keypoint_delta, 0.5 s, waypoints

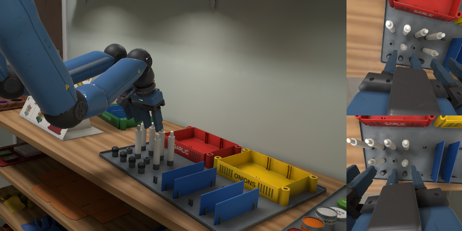R -44 366 1175, 22 94 26, 78 -1 -63, 38. L -113 366 1261, 27 94 21, 63 -1 -77, 38. Base. Camera 527, 2 27 96, 100 -6 0

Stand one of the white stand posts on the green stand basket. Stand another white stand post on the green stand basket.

R517570515499500502499501502 L518571515499501501499500501 B500500500
